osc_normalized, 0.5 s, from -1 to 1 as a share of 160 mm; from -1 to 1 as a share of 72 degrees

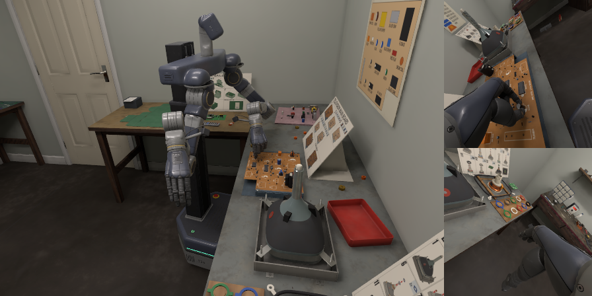R 201 -602 918, 0 0 -100, 50 -86 0, 96, tips 15 -12 123, 21 106 124, 4 106 125, -13 107 122, -28 104 102. L 294 -84 793, 0 -1 -100, -44 90 -1, 1, tips 15 -36 124, 16 -58 125, 7 -45 63, -10 -42 56, -22 -42 51. Base. Camera 607 -1210 1443, -36 81 -46, 93 37 -6

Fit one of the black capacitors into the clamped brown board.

[0.000, 0.000, 0.000, 0.000, 0.000, 0.000, -1.00, 0.000, 0.000, 0.000, 0.000, 0.000, 0.000, 0.000, 0.000, 0.000, 0.000, 0.000, 0.000, 0.000, 0.000, 0.000, 0.001, 0.003, -0.012, 0.000, 0.000, 0.000, 1.00, 0.003, -0.015, -0.008, 0.006, 0.019, -0.012, 0.000, 0.000, 0.000, 0.000, 0.000, 0.000, 0.000, 0.000, 0.000, 0.000, 0.000, 0.000]
